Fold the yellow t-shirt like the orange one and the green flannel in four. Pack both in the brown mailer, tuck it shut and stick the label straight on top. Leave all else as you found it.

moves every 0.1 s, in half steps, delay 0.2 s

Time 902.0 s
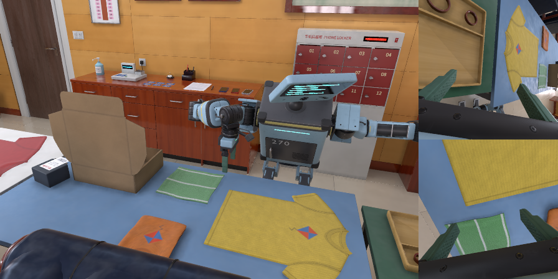C524 R522648513500600500469500405110e488613580 L705649476432571481429442540110e748631559

L459492465483514489500e481520456
L445496468483518489500e477518452
L429502472486526489500e470512445
L411506482487536487500e461508437
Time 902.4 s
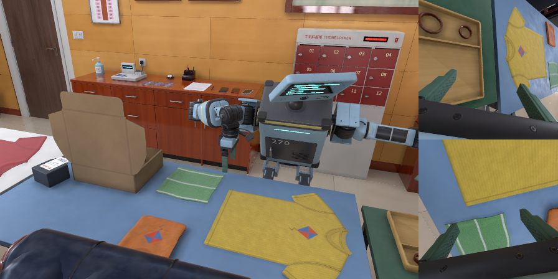C524 R522647513500600500469500405110e488612580 L698649469435573478429452552110e745635553

L395508492489544486500e453500431
L387510501491550483500e444492428
L390504509490552482500e442482431
L397500513489550480500e442476440
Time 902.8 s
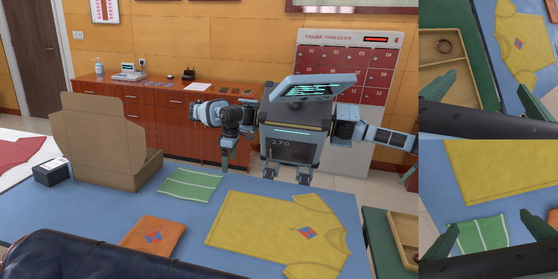C524 R522647513500600500468500405110e488613580 L676650465438578490445466577110e733636535

L405494516489548477500e439466445
L414490519487546476500e439458451
L427488520487544476500e443456461
L436486519487540476500e442460465
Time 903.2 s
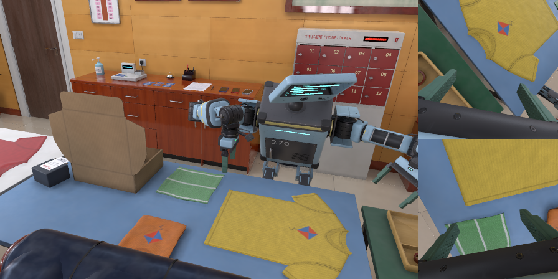C524 R522647513500600500469500405110e488613580 L654650468451587505474480595110e720629523

Re500494500 L446484517487536476500e446456475
L455486517489534475500e449450481
L462484516490530476500e455456486
L468482513490526479500e460460492
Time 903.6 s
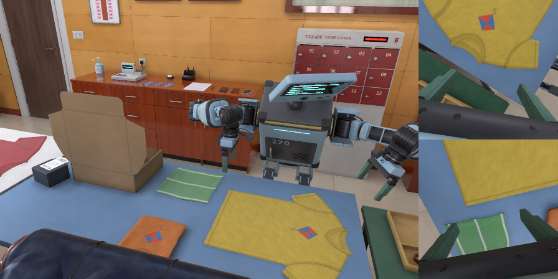C524 R522647513500600500468500405110e488612580 L641647472468594508499491600110e711622518

L475482511490522479500e465460496
L482484510491518480500e466462497
L484484507493516484500e470466499
L489488506494514486500e477476500
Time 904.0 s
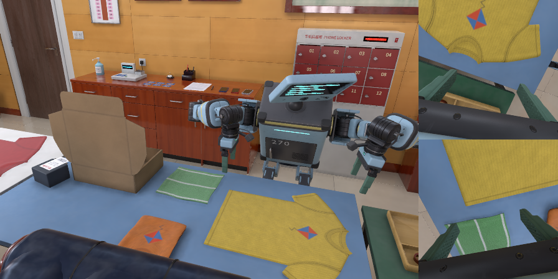C524 R522648513500600500469500405110e488613580 L634644475486599505519497598110e701612516

L492490506494510489500e480478500
L493492504497508492500
L496494504497506494500
hold
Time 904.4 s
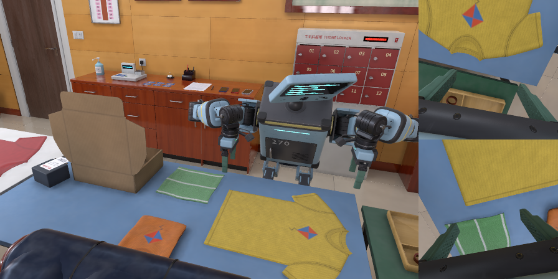C524 R522648513500600500469500405110e488613580 L631641477498600501530500596110e695605516

L500500500
hold
hold
R504524499500500500489 L496528504500500500490
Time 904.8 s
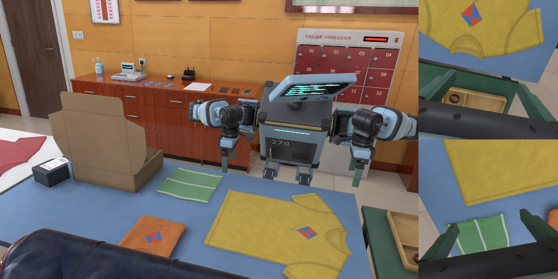C524 R522648513500600500469500405110e488613580 L631640477500600500531500595110e695605516

R508548497500500500479 L490556507500500500480
R508558497 L490568507e508524494
R508556497500500500488 L490566507500500500489e507520496
R508554500 L493562507
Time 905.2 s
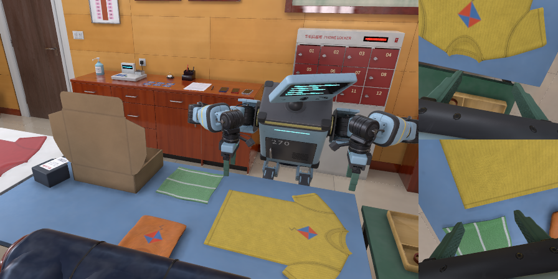C524 R523656512500600500468500405089e487617579 L629650478500600500531500595090e696609515

R507554499500500500490e499518499 L493564507500500500490
R507558499 L493566504
R507556499501500499489 L494566503500500500490
R503556500 L496566504
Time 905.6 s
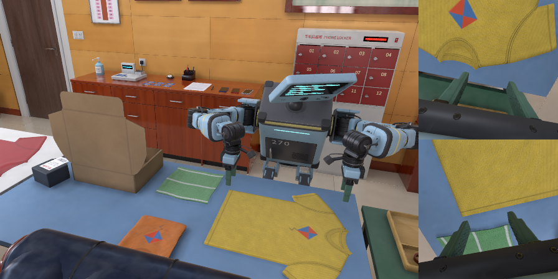C524 R525668512500600500469500405068e486622579 L628664480500600500531500595069e697615514

R501556499500498500493 L497566503500498500491
R501556499 L499566501e499522496
R500554500 L499564499
R500554500 L499564499
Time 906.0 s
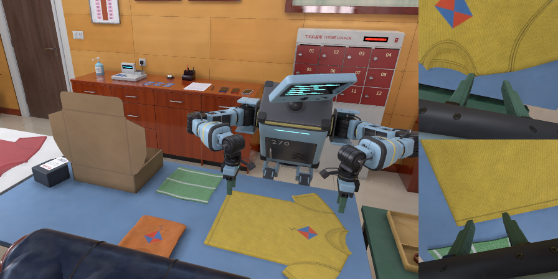C524 R525679512500600501469501405050e486627578 L627677481500600500531500595050e698620513

R500552500e499516501 L500560500
R500532500e499508501 L500538500
hold
hold
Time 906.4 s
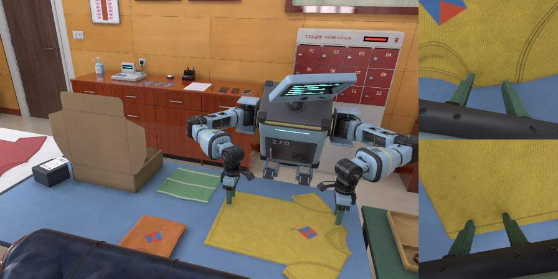C524 R526691512500600500469501405050e486632578 L627690481500600500531500595050e697626512

R500498500
hold
L500500500
R500502500 L500502500
R500506500 L500504500
R500508500 L500506500
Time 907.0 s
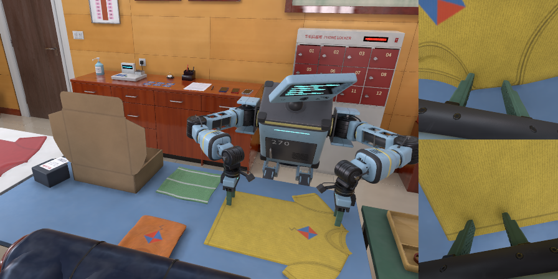C524 R526691512500600500469500405050e486632578 L627691481500600500531500595050e697626512

R500506500 L500508500
R500506500 L500508500
R500506500 L500506500
R500508500 L500506500
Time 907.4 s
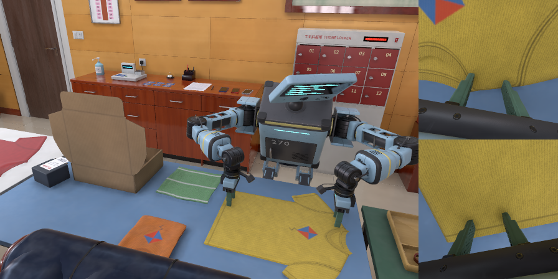C524 R526692512500600500469500405050e486633578 L627692481500600500531500595050e697627512

L500506500
L500508500
L500508500
R500508500 L500508500
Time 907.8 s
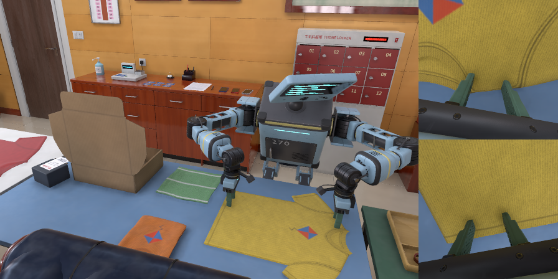C524 R526692512500600500469500405050e486633578 L627693481500600500531500595050e697628512

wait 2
R500508500500500500490 L500508500501500499490
R500508500500500500490 L500508500501500499490
L500508500500500500490
R500506500503500500503 L500506500500500500503
R500506500501500501496 L500506500500500500496
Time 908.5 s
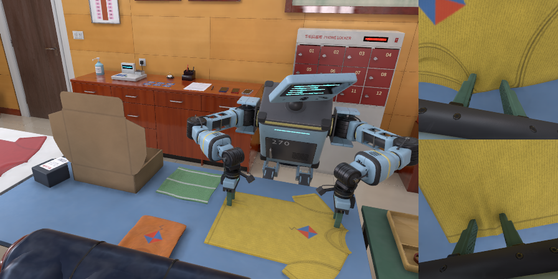C524 R526692512500600500469500405040e485633578 L627693481500600500531500595041e697628512

R500508500500500500500
L501508499
hold
R499506501500502500492 L501506499500500500492
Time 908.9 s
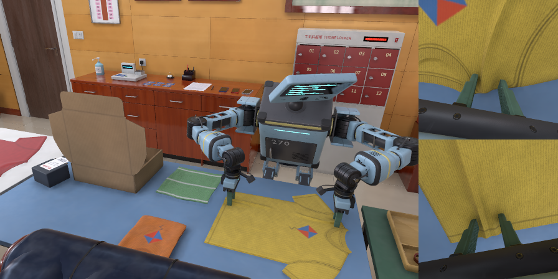C524 R526692512500600500469500405036e486633578 L627693481500600500531500595037e697628512

R499508501
hold
L501508501
R499508499503500500494 L501508501501500499494
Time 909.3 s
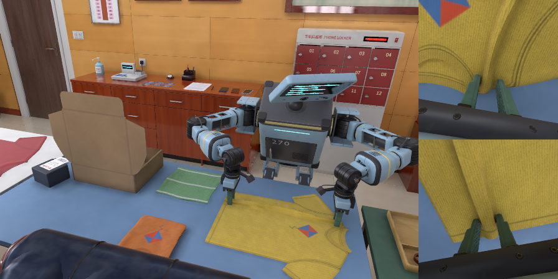C524 R526692512500600500469500405028e485633578 L627693481499600500531500595029e697628512

hold
hold
R499506501500500500500
R500508500500500500494 L501506499500500500493
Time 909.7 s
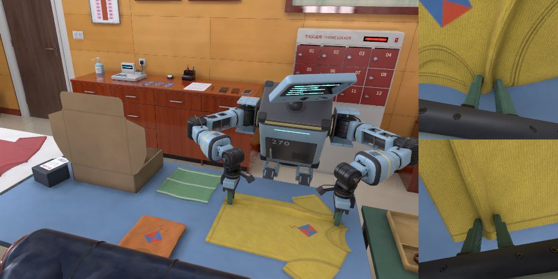C524 R526692512500600500469501405022e486633578 L627693481500600500531500595023e697628512

hold
L501508499
R500506500
R500506500500500500493 L500508500501500499495
R500508500
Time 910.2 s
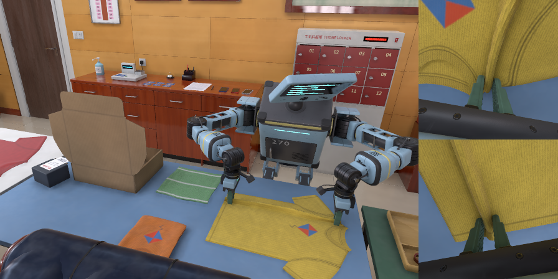C524 R526692512500600500469500405017e486633578 L627693481499600500531500595016e697628512

hold
hold
R497508500501500501497 L501506501501500499495
hold
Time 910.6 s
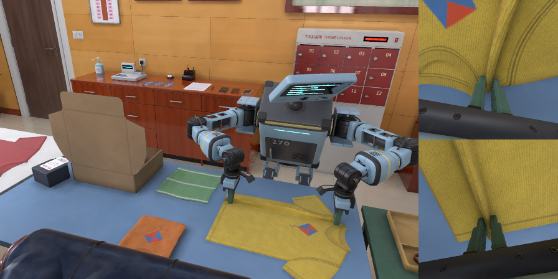C524 R526692512500600500469500405010e486633578 L627693481500600500531500595012e697628512

R500508500500500500503 L501508499500500500503
hold
R497506500501500499495 L503508500501500499495
hold
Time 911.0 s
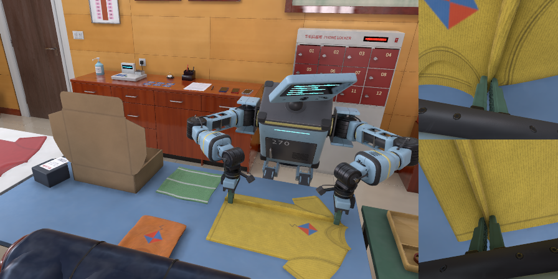C524 R526692512500600500469500405006e485633578 L627693481499600500531500595006e697628512

R500508500
R500508500 L500508500
hold
hold
hold
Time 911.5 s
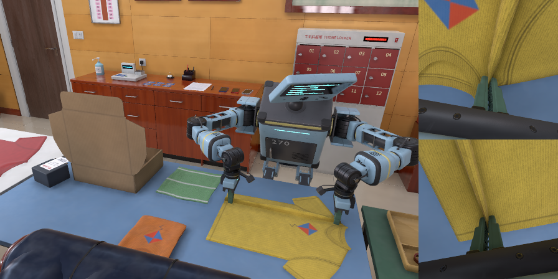C524 R526692512501600500469500405004e485633578 L627693481500600500531500595004e697628512

hold
L500506500500500500500
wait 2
R500486503 L501486501
R501466507501500501500 L503464503
R501452510 L503452503
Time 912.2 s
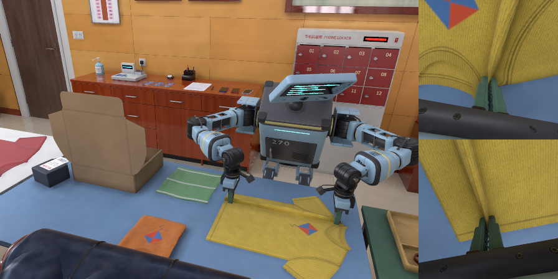C524 R526692512501600500469500405004e485633578 L627693481500600500531500595004e697628512

R503452511 L503452506
R503452508 L503452506
R504454510500500500500 L504452507
R503454511499500501500e497490506 L504452507e503472506
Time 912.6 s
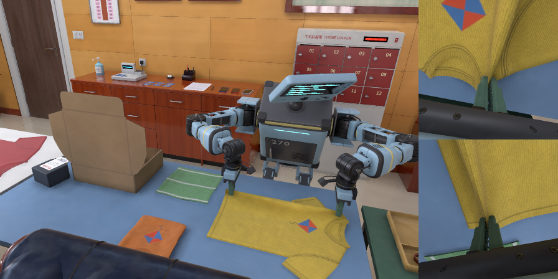C524 R526681514500600501469501405004e485629580 L627682482500600500531500595004e698624513

R503454514499500501500e496474510 L503454508
R503456514499500501500e497468509 L504456510497500500500
R506456514499500501500e497476509 L506456511
R506454514497500500500e496480510 L506454514497500500500
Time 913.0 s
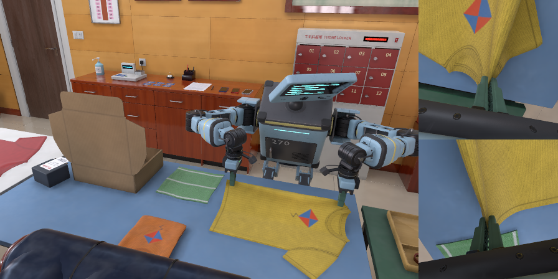C524 R527672517499600499469499405004e484625581 L628673483500600500531500595004e699619513

R504454516496500501500e497478511 L504454516497500500500
R504458518e499476510 L504458518497500500500
R506456517497500500500 L506456520496500501500
R507456518497500500500 L507456521
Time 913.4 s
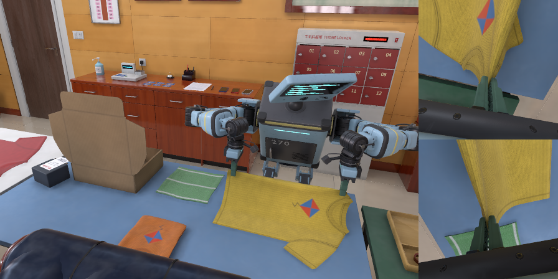C524 R528662520498600497469496405004e484620583 L629663486500600497531503595004e701615515

R507456521496500501500 L507456521499500501500
R506456520 L506458520497500500500e509476511
R506458520499500501500 L506458523496500501500
R506458520497500500500 L506458523
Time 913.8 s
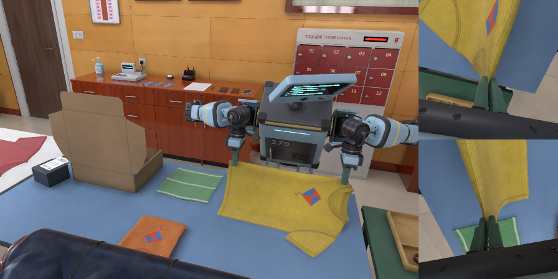C524 R530652524498600494469494405004e483615586 L631653491499600495531505595004e704612517

R507458521496500501500 L507458521497500500500
R507458521496500501500 L507458521496500501500
R507458521496500501500 L507458521494500503500
R507458521494500503500 L507458521493500501500
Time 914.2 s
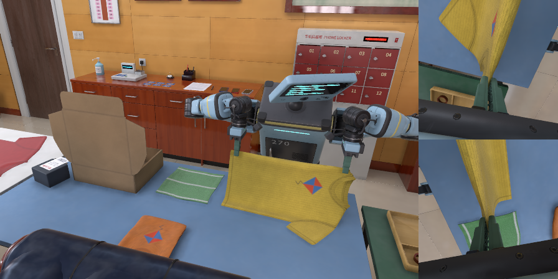C524 R531642529497600491469491405004e483610588 L632642496497600491531509595004e706606520

R507460521494500503500 L506460523494500500500
R506460523493500501500 L506458523494500503500e507476516
R507458524493500501500 L507460524494500503500
R509458525494500503500e500476517 L509460525493500501500
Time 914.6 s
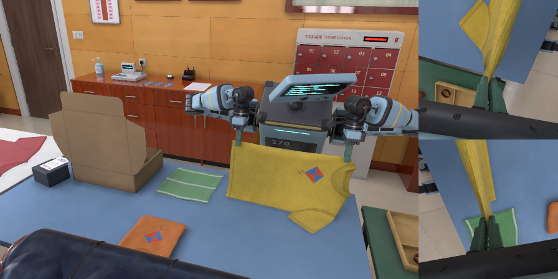C524 R533634534495599488469487406004e483607590 L634634500496599487531513594004e707604522

R509460523494500503500e503472517 L509460525493500501500
R507460524493500501500 L509460525494500503500
R509462525493500501500 L509462525494500503500
R510462527494500503500 L507462527493500501500
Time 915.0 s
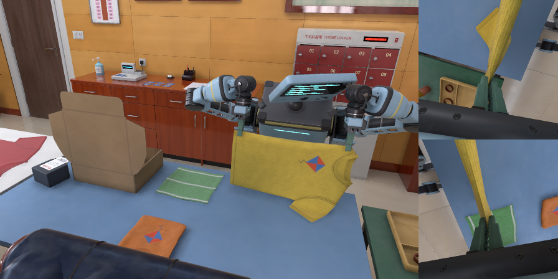C524 R535623540494598482470481407004e483601594 L636624506494598482530519593004e710598526

R510464527494500503500 L507462527494500500500e499496501
R509464528493500501500 L507464527493500501500
R509464528493500501500 L509466528493500501500
R510464530493500501500 L510464530493500501500
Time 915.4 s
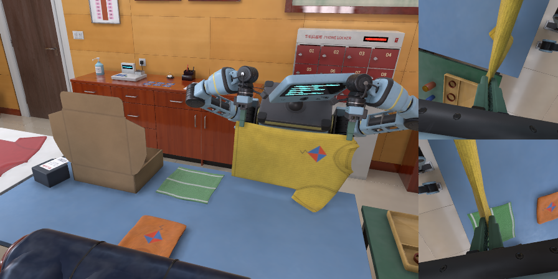C524 R537616545492597478470476408004e484598596 L637617512493597478530523592004e710597528

R510464530493500504500 L512466531494500503500
R509468531493500504500 L510466532494500503500e503490508
R510468532493500501500 L510468532493500501500e499494501
R510468532493500501500 L510468532493500501500e500492506
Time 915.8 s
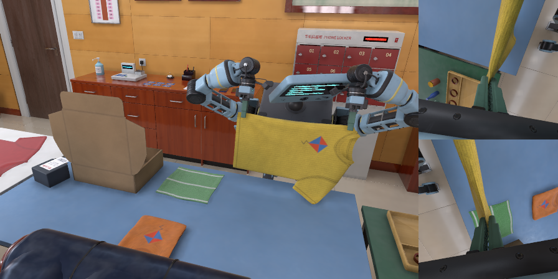C524 R539608551490596473470471409004e485594599 L640609518491596473530528591004e712594530

R510470532493500501500 L509472531493500501500
R507482521496500501500 L506482520
hold
hold
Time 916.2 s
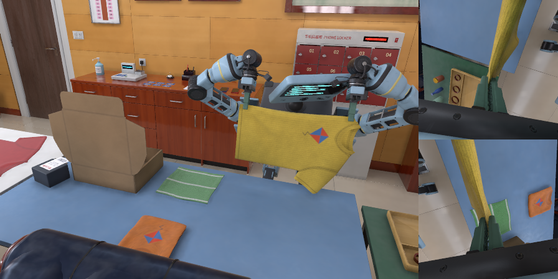C524 R541602558489594468471466411004e486590603 L642602525490594468529534590004e711592532

hold
L500500500499500501500
hold
hold
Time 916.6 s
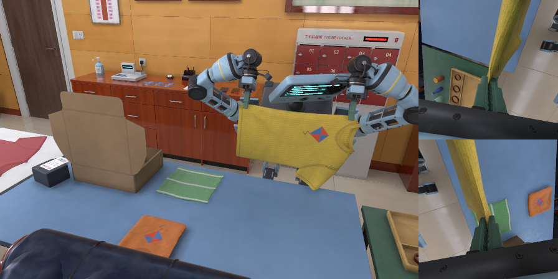C524 R541602559489594468471466411004e486589603 L642602525490594468529533590004e711591532

hold
hold
R494510483503500500500 L496512484503500500500
R488520466506500497500e497512489 L491524469507500499500
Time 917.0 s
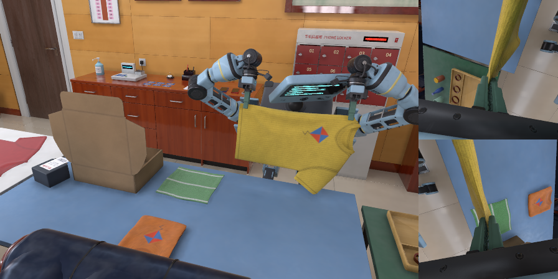C524 R541602559489594468471466411004e486589603 L642602525490594468529534589004e712591532

R484526459507500496500e496514487 L490532462508500497500
R484526462506500497500 L488532463506500497500
R488528466507500499500 L490530468506500497500
R490530468507500499500 L490530468507500499500
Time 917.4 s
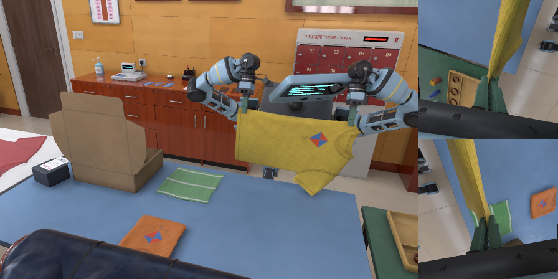C524 R538606552491596472470471409004e486592601 L640608519491596473530529591004e711594529

R490532468506500497500 L488532466507500499500
R488534469504500499500 L488534466506500497500
R488534469504500499500 L490534468504500499500
R491534469506500497500 L491534469504500499500
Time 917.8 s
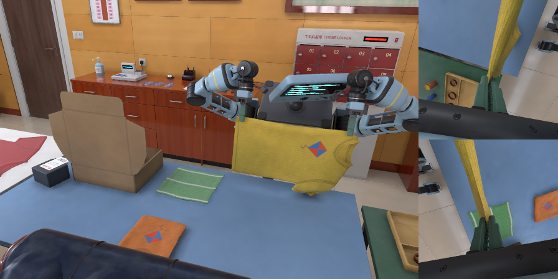C524 R536614544493597478470477408004e485597596 L637616511493597478530523593004e708599525

R491536469507500499500 L491534469506500497500
R490536468507500499500e501512487 L490534468507500499500e493512490
R490534468506500497500 L490532468507500499500
R490532470504500499500 L491532469504500499500
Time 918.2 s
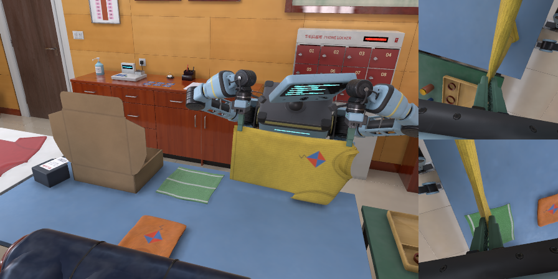C524 R534621538494598482470481407004e484600593 L635622505495598482531518593004e707602523

R490534468504500499500 L491534469504500499500
R490534468504500499500 L490534468504500499500
R490534468504500499500 L488532466504500499500
R488532469504500499500 L490532468504500499500
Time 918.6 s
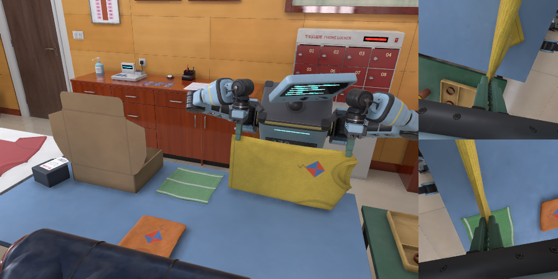C524 R532628531496599486469486406004e484604590 L633630498496599487531514594004e705605520

R490532468504500499500 L490534468504500499500
R490534468504500499500 L490534468504500499500
R490534468504500499500 L490534468504500499500
R488534469504502499500 L490532468504500499500
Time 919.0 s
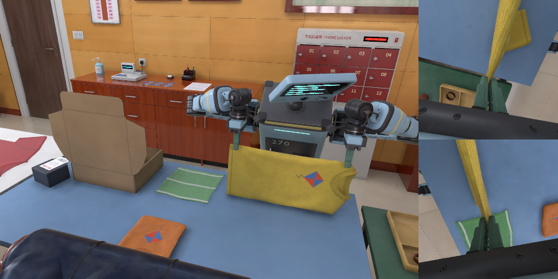C524 R529636523497599490469489405004e485608586 L630637490497599490531510595004e702609517

R490532468503500500500 L490532468504500499500e487508493
R490532468504500499500 L490534468504500499500
R490532468504500499500e510508484 L490532468
R488534469504500499500 L490534468504500499500
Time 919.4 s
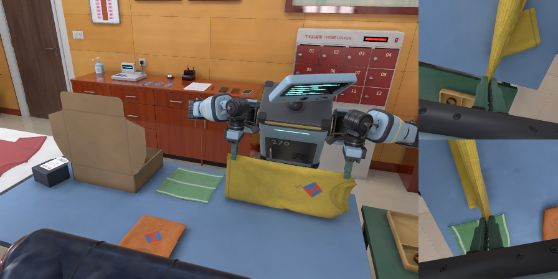C524 R527644515498600493469493405004e487612581 L628646482498600494531506595004e697612514

R490532468503500500500 L491534469
R490534468503500500500 L490534468503500500500
R490534470503500500500 L490534468
R488534469 L490534468501500499500
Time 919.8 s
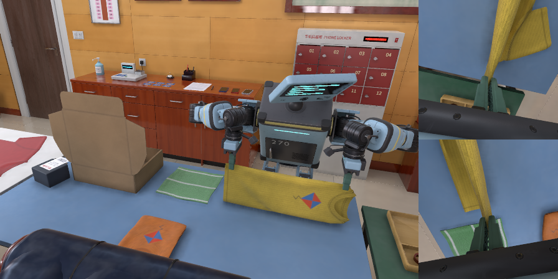C524 R524651509499600496469496405004e489614578 L626653476499600496531504595004e694615513

R490534468501500499500 L490534468501500499500
R490536468 L490534468
R490534468 L490534468
R490534468503500500500 L490534468501500499500
